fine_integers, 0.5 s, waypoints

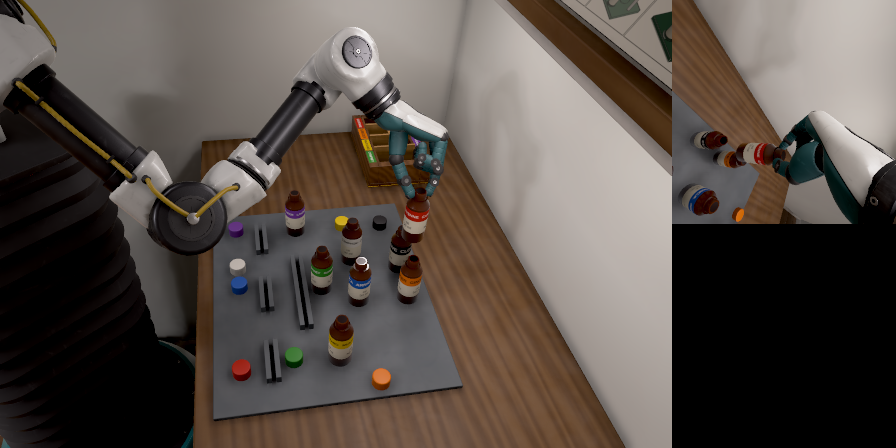R 428 -557 217, -29 -41 -87, 82 -57 0, 6, tips 15 32 124, 15 61 125, 6 45 63, -10 42 57, -22 41 51. Base. Camera -144 -911 735, 55 50 -67, 70 -72 3
42848,-55700,21703,24989,13153,-6720,601,1531,3221,12403,1541,6146,12505,633,4497,6315,-960,4175,5676,-2160,4121,5109,0,0,0

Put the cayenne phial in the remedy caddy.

51364,-45876,21458,21801,16941,-5894,0,1626,4395,12067,1747,5056,12197,628,4508,6319,-1057,4260,5586,-2158,4214,5116,20,2,1
